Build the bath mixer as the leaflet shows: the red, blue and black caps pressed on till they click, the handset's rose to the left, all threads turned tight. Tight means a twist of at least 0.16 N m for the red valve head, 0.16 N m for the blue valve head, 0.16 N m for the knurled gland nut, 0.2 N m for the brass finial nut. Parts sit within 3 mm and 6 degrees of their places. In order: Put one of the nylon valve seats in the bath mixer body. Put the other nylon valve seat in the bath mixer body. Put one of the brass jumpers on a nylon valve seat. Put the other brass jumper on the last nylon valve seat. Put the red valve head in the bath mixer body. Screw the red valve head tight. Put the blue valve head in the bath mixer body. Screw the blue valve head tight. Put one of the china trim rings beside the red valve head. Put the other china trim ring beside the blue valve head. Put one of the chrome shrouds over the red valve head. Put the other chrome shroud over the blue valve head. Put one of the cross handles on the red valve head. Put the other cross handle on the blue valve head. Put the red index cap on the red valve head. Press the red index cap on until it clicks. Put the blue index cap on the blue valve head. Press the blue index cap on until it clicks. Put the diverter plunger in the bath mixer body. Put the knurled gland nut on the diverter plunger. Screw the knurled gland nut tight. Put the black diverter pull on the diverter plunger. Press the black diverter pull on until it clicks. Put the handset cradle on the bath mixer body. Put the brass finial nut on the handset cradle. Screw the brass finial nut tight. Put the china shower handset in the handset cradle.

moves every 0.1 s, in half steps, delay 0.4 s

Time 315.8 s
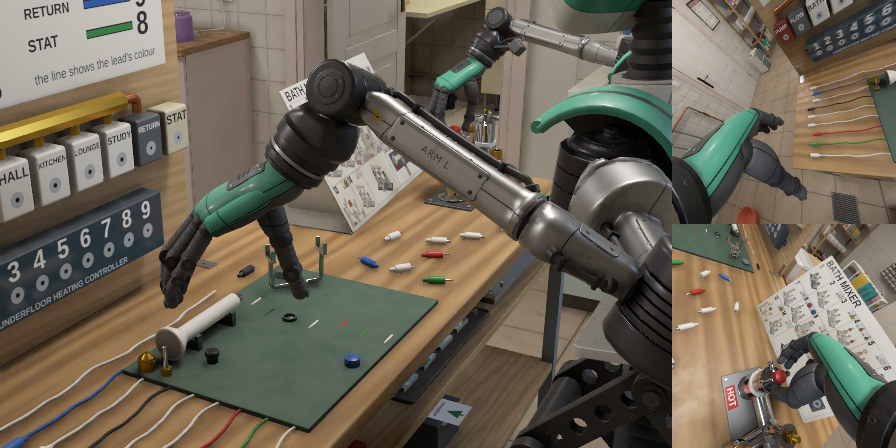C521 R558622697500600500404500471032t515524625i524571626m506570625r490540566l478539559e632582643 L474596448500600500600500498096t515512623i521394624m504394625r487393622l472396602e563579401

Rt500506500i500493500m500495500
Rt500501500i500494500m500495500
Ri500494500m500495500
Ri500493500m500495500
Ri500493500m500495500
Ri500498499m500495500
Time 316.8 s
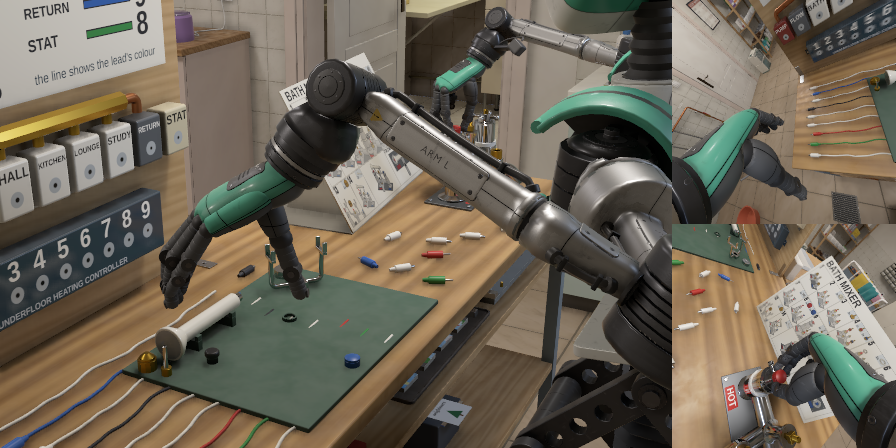C521 R558622697500600500404500471016t515526625i524557626m506559626r490540566l478539559e631582643 L474596448500600500600500498096t515512623i521394624m504394625r487393622l472396602e563579401

R500496500t501515496r500500497l501500498
R500492500r500500497l500500498
R500490500t501516495m499493497l500500498
Rt501518495i498490497m499492497r500500497l500500498
Rt501520494i498489496m499491496l500501498
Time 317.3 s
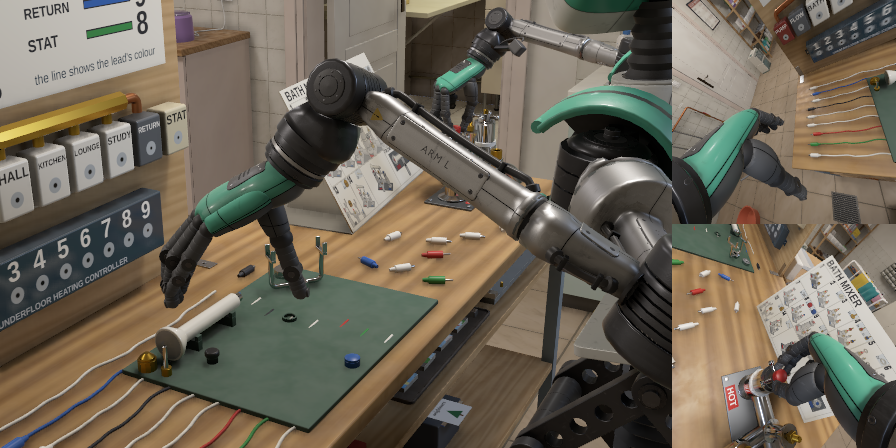C521 R559623697500600500404500471014t515529624i524557626m507559625r490540564l479540556e632582643 L474596448500600500600500498096t515512623i521394624m504394625r487393622l472396602e563579401

Ri498488495m499490495r500501497l500501498
Rr500501497l500501498
Rt501510497i498494498m500495498r500500499l500500499
Rt500501500i499501500m501500500r500499502l500499501
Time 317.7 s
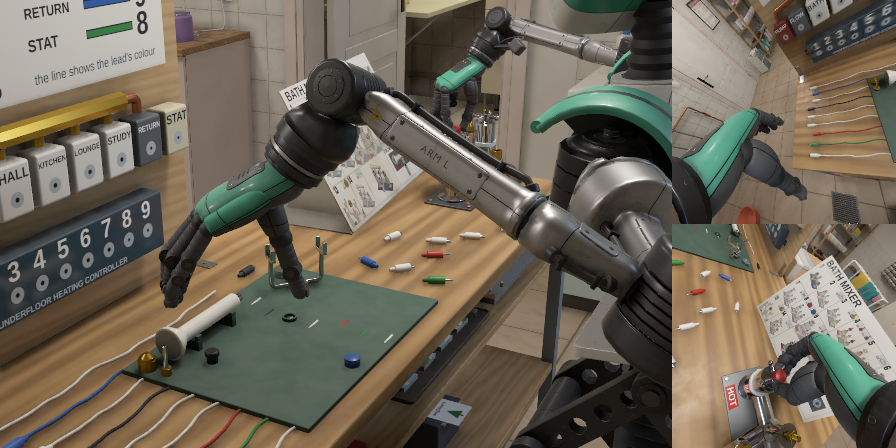C521 R559622697500600500404500471014t515530624i524557626m506559625r490540560l479540554e632582643 L474596449500600500600500498096t515512623i521394624m504394625r487393622l472396602e563579401

Rt500499500i499502500m501501500
Rt500499500i500502500m500502500
Rt500499500i500502500m500503500
Rt500498500i500502500m500503500
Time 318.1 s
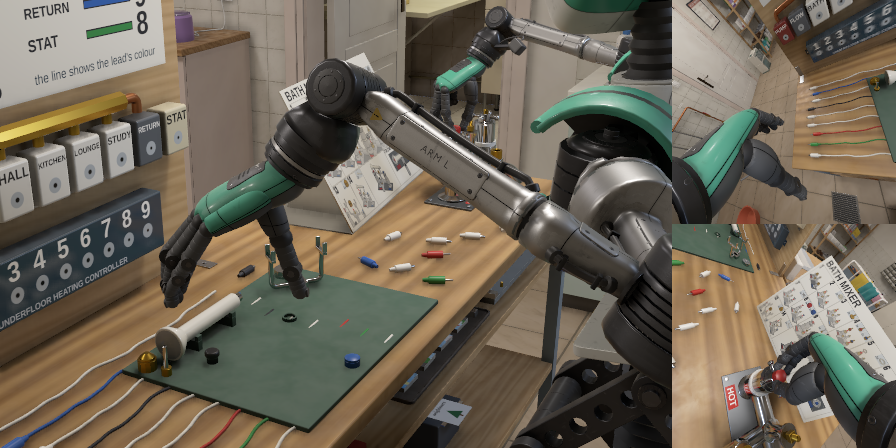C521 R559622697500600500404500471014t515529625i525557626m506559625r490540558l478541552e632582643 L474596448500600500600500498096t515512623i521394624m504394625r487393622l472396602e563579401

Rt500493500i500511500m500508500r500500502l501500502
Rt500491500i500513500m500510500r500501504l501500504
Rt500495500i500509500
Rt500500499r500501503l500500504
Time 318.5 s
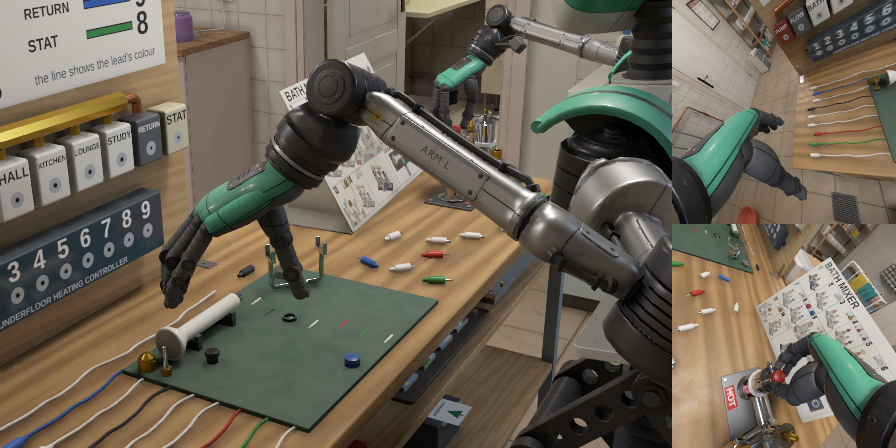C521 R559621697500600500404500471019t515527625i524560626m506562625r490540560l478540553e632582643 L474596448500600500600500498096t515512623i521394624m504394625r487393622l472396602e563579401

Rr500500502l500500502
Rt500501500i499500499r500500502
R500492500l500500501
R500480500
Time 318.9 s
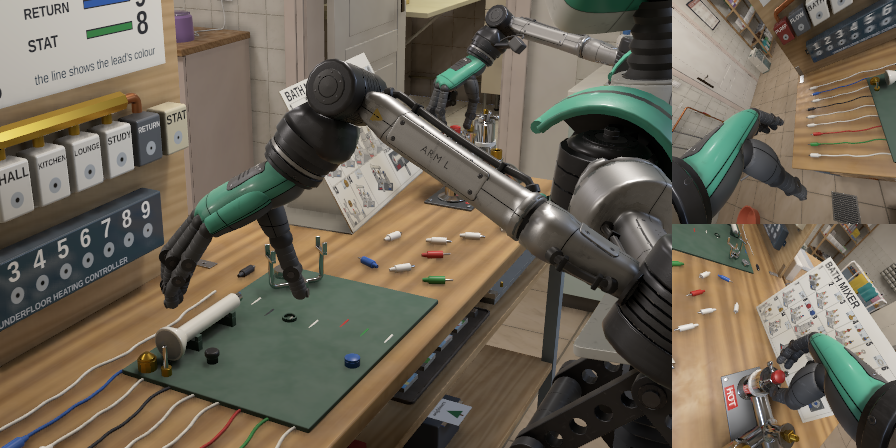C521 R559621697500600500404500471037t515520625i524572626m506572625r490541564l479540558e631582643 L474596448500600500600500498096t515512623i521394624m504394625r487393622l472396602e563579401

R496472488500502500500
R490470466500504500500
R481476441500506500500
R473488416500508500500
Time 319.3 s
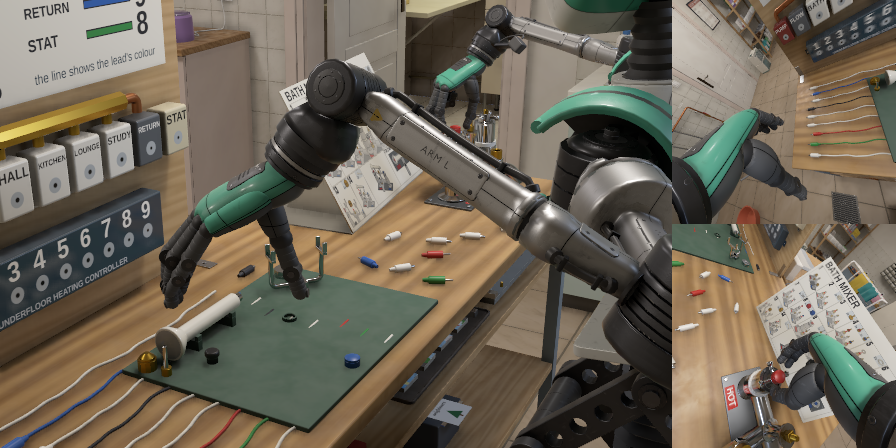C521 R559620697500600500404500471036t515521624i523572625m506573625r490541566l478539559e631582643 L474596448500600500600500498096t515512623i521394624m504394625r487393622l472396602e563579401

R468496401500508500500
R468498397499508502500
R467498399499510502500
R467500399497510501500
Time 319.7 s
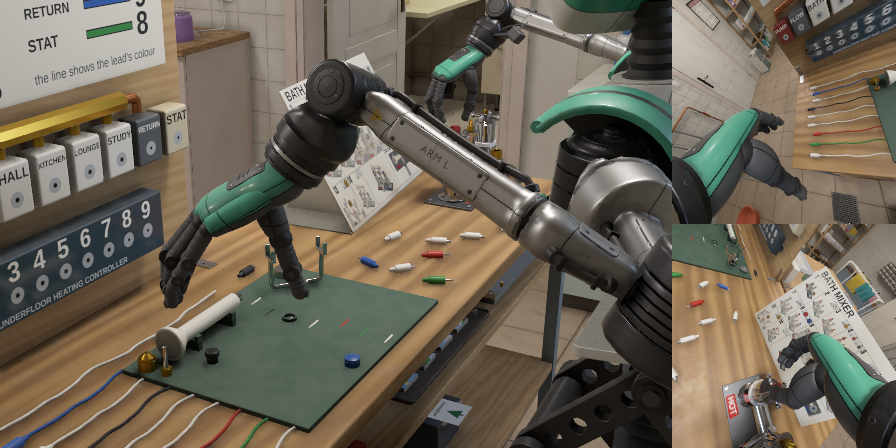C521 R555615685500600501403500476036t515521625i523572625m506573625r490541566l478539559e639580642 L474596448500600500600500498096t515512623i521394624m504394625r487393622l472396602e563579401

R465498398497508501500
R466498396499508502500
R468498397500508500500
R467498399500510500500
